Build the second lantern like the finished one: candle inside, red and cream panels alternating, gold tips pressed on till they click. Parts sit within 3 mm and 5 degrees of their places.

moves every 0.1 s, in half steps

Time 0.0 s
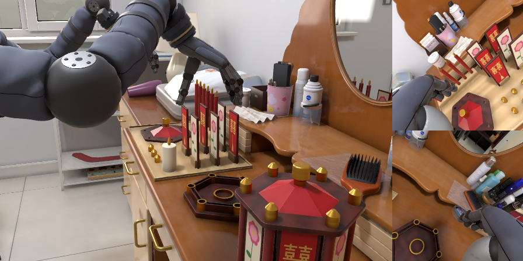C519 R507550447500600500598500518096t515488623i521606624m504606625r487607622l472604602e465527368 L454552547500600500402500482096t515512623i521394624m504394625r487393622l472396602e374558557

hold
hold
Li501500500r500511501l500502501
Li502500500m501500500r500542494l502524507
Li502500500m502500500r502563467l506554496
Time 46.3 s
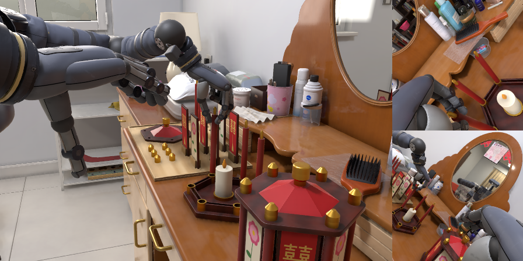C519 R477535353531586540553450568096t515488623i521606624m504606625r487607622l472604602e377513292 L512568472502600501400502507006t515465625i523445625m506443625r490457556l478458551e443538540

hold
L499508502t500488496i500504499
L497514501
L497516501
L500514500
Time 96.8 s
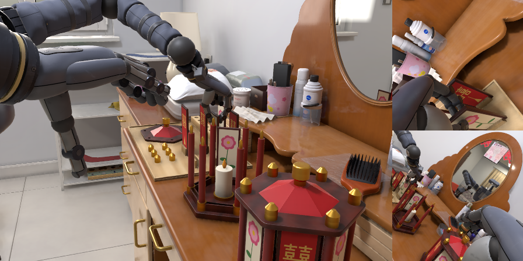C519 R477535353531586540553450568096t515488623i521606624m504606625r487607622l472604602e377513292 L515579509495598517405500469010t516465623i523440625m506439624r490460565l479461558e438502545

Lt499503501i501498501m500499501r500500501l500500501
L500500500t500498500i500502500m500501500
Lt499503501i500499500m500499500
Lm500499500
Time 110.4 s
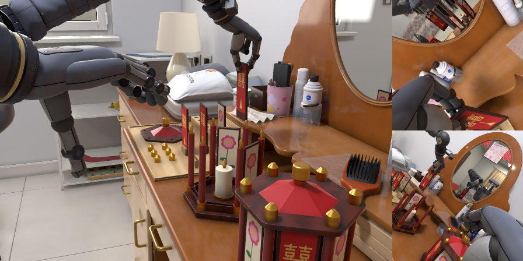C519 R477535353531586540553450568096t515488623i521606624m504606625r487607622l472604602e377513292 L531539492496598517406503466001t515462624i524446625m506446625r490457556l478458551e447486527

L511440406501498498500
L511444406501498498500e525472420
L510452403501498498500e522474416
L509472405501498496500e524486417
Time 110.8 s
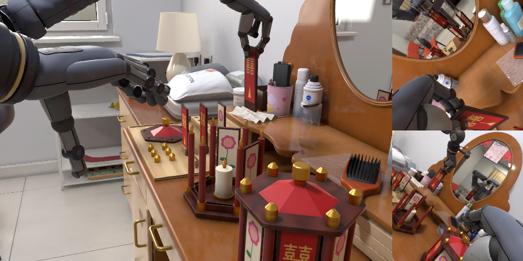C519 R477535353531586540553450568096t515488623i521606624m504606625r487607622l472604602e377513292 L533527471497598518406504465001t515462624i524446625m506446625r490457556l478458551e452480511

L508498414e523500425
L505522444
L503532480
L500524500
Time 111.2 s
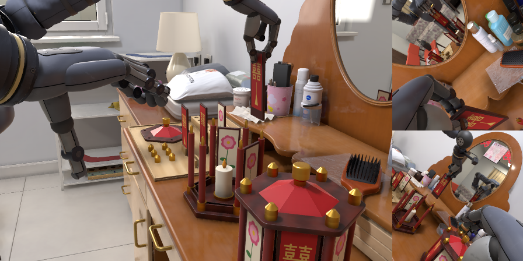C519 R477535353531586540553450568096t515488623i521606624m504606625r487607622l472604602e377513292 L535530458498598518407505464001t515462624i524446625m506446625r490457556l478458551e456481500

hold
hold
hold
hold
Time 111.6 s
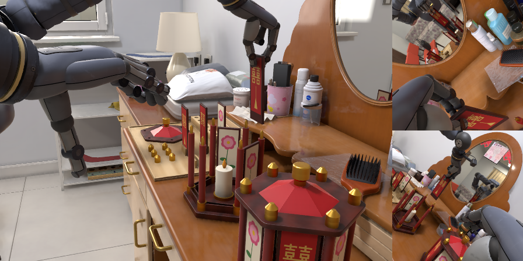C519 R477535353531586540553450568096t515488623i521606624m504606625r487607622l472604602e377513292 L534531459499598518407505464001t515462624i524446625m506446625r490457556l478458551e456482501

hold
L501510503500502506500
L503524503500506513500
L504544501
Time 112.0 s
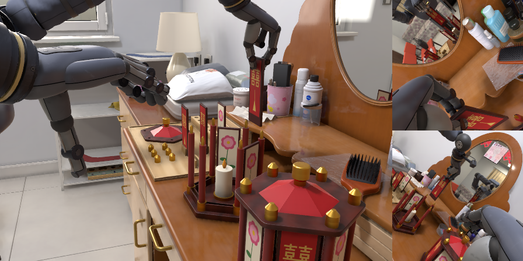C519 R477535353531586540553450568096t515488623i521606624m504606625r487607622l472604602e377513292 L535533459495598518406501466001t515462624i524446625m506446625r490457556l478458551e457484500

L503560499
L500570500
L497576501e511526506
L497578501e509526503
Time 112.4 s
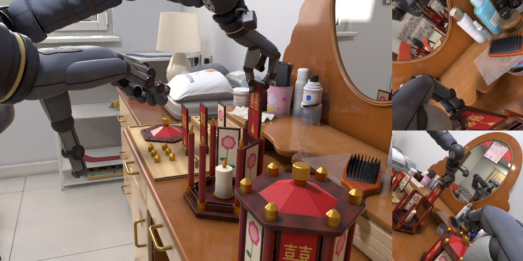C519 R477535353531586540553450568096t515488623i521606624m504606625r487607622l472604602e377513292 L535546459494598518406500467001t515462624i524446625m506446625r490457556l478458551e460490502

L500578500e510530502
L500578500e513538500
L500572500t503484494i497510496e511534500
L500558500e507526498
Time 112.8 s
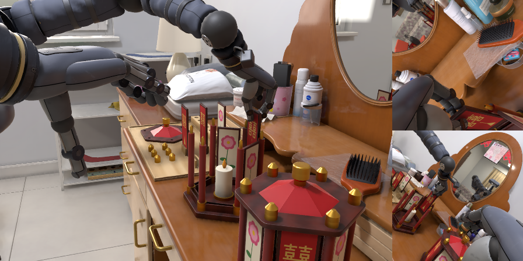C519 R477535353531586540553450568096t515488623i521606624m504606625r487607622l472604602e377513292 L535562459493598518406500467001t515462624i524446625m506446625r490457556l478458551e462497501

L500540500
L500520500
hold
hold
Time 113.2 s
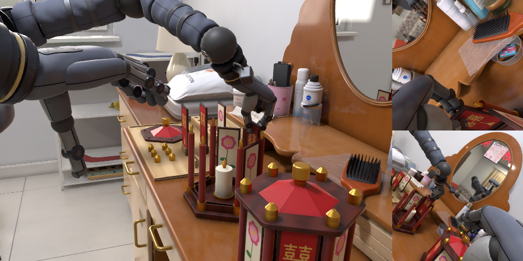C519 R477535353531586540553450568096t515488623i521606624m504606625r487607622l472604602e377513292 L535570459494598518406500467001t515462624i523446625m506446625r490457556l478458551e463499501

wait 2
L498502499500504500500
L499506497500506500500
L498510499
L498514499
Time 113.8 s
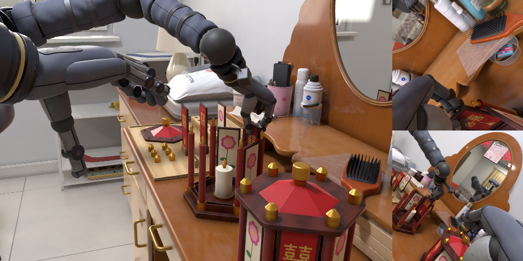C519 R477535353531586540553450568096t515488623i521606624m504606625r487607622l472604602e377513292 L535571459494598518405500469001t515462624i523446625m506446625r490457556l478458551e463500502

L500514500
L500512500
L500508500
hold
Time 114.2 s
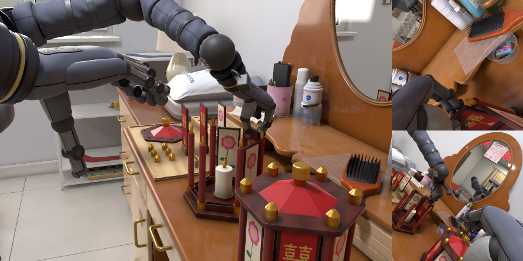C519 R477535353531586540553450568096t515488623i521606624m504606625r487607622l472604602e377513292 L535573459494598518405500469001t515462624i523446625m506446625r490457556l478458551e463501501

hold
hold
L500502500
L499506502
L499510502
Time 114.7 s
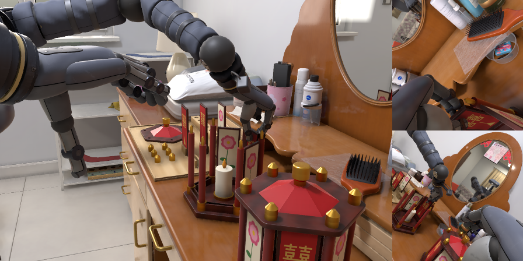C519 R477535353531586540553450568096t515488623i521606624m504606625r487607622l472604602e377513292 L535575459494598518405500469001t515462624i523446625m506446625r490457556l478458551e463502501

L501510503497500501500
L501512503
L499510502
L499508502t502484494
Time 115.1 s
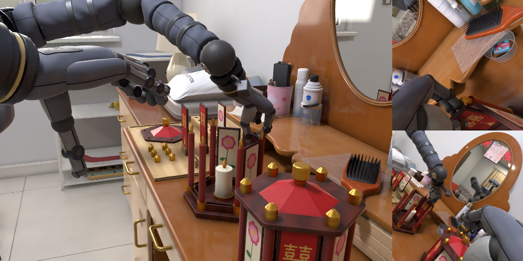C519 R477535353531586540553450568096t515488623i521606624m504606625r487607622l472604602e377513292 L535577459494598517405499470001t515462624i523446625m506446625r490457556l478458551e464503502

L500502500
L500500500
hold
Lt501487496i499508497m500506497
L500498500t500495499i500503499m500502499
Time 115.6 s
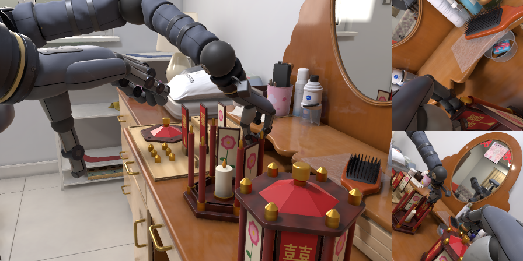C519 R477535353531586540553450568096t515488623i521606624m504606625r487607622l472604602e377513292 L535577459494598517405499469001t515462624i524446626m506446625r490457556l478458551e464504502

Lt500501500i500499500m500499500
L500496500t500502500i499498500m500498500
L500492500t500503500i499497500m500497500
L499476502t500504500i500496500m500496500
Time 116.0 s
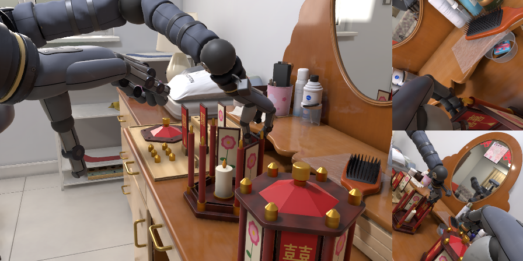C519 R477535353531586540553450568096t515488623i521606624m504606625r487607622l472604602e377513292 L535576459494598517405499470007t515465625i523443626m506443625r490457556l478458551e463503502

L499456502t500508500i500490500m500490500r500501502l500501501e493472502
L497440501r500502506l501502505
L494436504i500494500r500502504l500502504
L479448533r500503504l501501506
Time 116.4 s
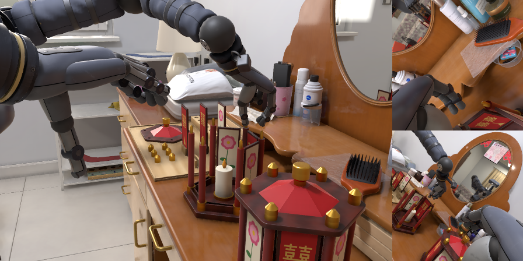C519 R477535353531586540553450568096t515488623i521606624m504606625r487607622l472604602e377513292 L534563460494598517405499470023t515472625i523434626m506434625r490459560l478460555e462497503

L462464565r500502504
L450482586l501501504e460472587
L444496590l500500502e453476587
L444506590500498500500r500499502l500500501
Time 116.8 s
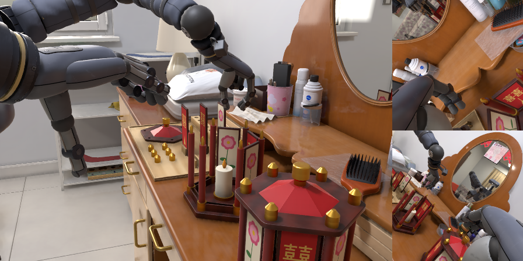C519 R477535354531586540553450568096t515488623i521606624m504606625r487607622l472604602e377513292 L523560478494598517405500469024t515473625i523434626m506434625r490461564l479461559e454491520

L444508588
L444508588
L444508590e435504580
L443508592e430506577
